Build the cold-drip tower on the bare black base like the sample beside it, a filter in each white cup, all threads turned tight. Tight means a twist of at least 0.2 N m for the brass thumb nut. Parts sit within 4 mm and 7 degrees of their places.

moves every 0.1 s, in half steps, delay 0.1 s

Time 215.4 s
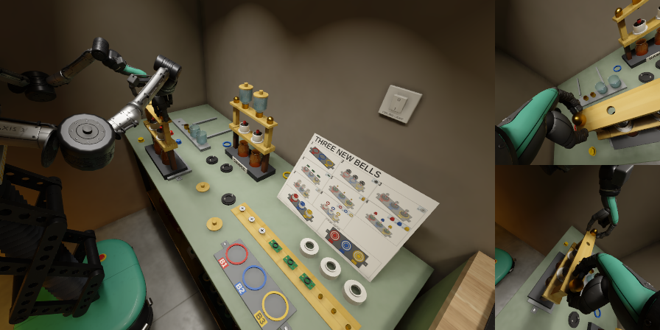C539 R427598444502600500439501579035t515522624i524571625m506571625r490540566l478539560e421567348 L390597488500600501434501425034t515478624i524429625m507429625r490460566l478461560e297586470

Rt500504500i500495500m500496500 Lt500495500i499505500m500505500
Rt500504500i500495500m500496500 Lt500496500i500505500m500505500
Ri500495500m500496500 Lt500496500i500505500m500505500
R503500499500508500500t500503500i500495500m500496500 L500500500500510500500t499496500i500505500m500505500
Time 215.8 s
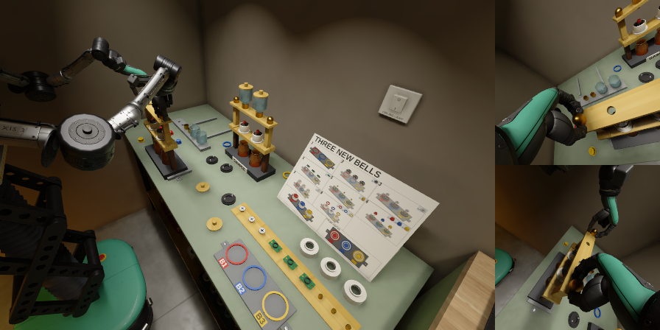C539 R426598444502600500439501579024t515527624i524565625m506566625r490540566l478539560e421567348 L390597488500600501434501425022t515472625i524435626m507435625r490460566l478461560e297586470

R503500499500548500500t500499500i500495500m500495500 L500500500499548502500t500497499i499501499m500501499
R503500499501590498500t500499500i500499500m500499500 L500500500499588502500t500493498i499502499m499502499r500500498l501500499
R500500500501608498500t501505499i499499499m500499499r500500499l501500499 L498500499500606500500t501488496i499504498m499503498r500500497l501500497
R500500500501612498500t501510498i499498499m500497498r500500497l501500497 L499498502498610499500t500489497i499507498
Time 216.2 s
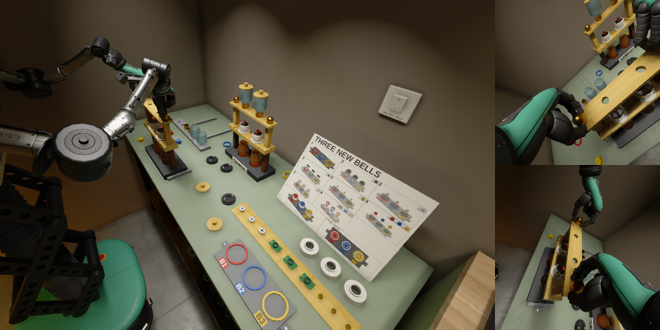C539 R427598444502600500478501598022t515526624i524561625m506564626r490540566l478539560e422569342 L390597488499600501409499459020t516471624i524435625m506437625r490460565l479461559e292584472

R502500501502612501500t501512498i499496499m500495498 L501498503498612499500i499508498m500504498r500500497
R502500501502614501500t501510498i499495499r500500497l501500497 L501500503498612499500m500504499r500500497l501500498
R502500501503616499500i499494499m499493498r500500497l501500497 L502500501498614499500l501499498
R502500501503612499500t501507498i499495498m499494498l500500498e478504562 L500498500498610499500t500492498i499506498m500503499l500500498
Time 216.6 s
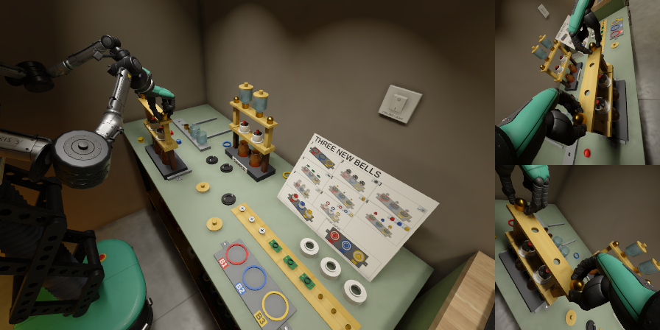C539 R426598443501600499556500583018t515530624i524561625m507565625r490540563l479539557e422571340 L390597488499600501408499538019t516470624i524435625m506437625r490460562l479460556e293579476

R502500501501574498500t500503499i500498499m500498499r500500501l500500501 L500498500500574500500t500497499i500502499m500501499r500500501l500500501
R502500501500524500500t500500499i500501500m501501500 L501498498500524500500t500501500i500499500m500499500
R501498498498462499500t500499500i500502500m501502500 L499498497500462500500i500499500m500499500
R499500497498414499500t500499500i500503500m500503500 L498498499500414500500t500502500i500498500m500498500
